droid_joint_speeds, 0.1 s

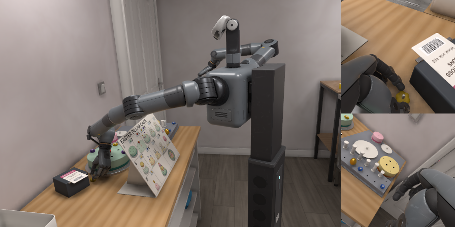R joints 75 127 -77 119 124 -49 -22, 458 -458 322, -1 0 -100, 90 43 -1, 22, tips 17 20 124, 26 73 125, 6 43 75, -13 40 67. L joints 69 51 -97 48 -101 79 14, 605 439 31, 44 40 -80, 89 -31 34, 11, tips 17 -27 124, 25 -65 125, 6 -44 75, -13 -40 66. Torso joints 731. Base. Camera -424 1127 671, 58 -76 -29, -81 -58 -8

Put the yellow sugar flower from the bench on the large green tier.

[0.00, 0.00, 0.00, 0.00, 0.00, 0.00, 0.00, 0.76, 0.000, 0.000, 0.000, 0.000, 0.000, 0.000, 0.000, 0.000, 0.000, 0.000, 0.000, 0.000, 0.00, 0.00, 0.00, 0.00, 0.00, 0.00, 0.00, 0.88, 0.000, 0.000, 0.000, 0.000, 0.000, 0.000, 0.000, 0.000, 0.000, 0.000, 0.000, 0.000, 0.000, 0.000, 0.000, 0.00]
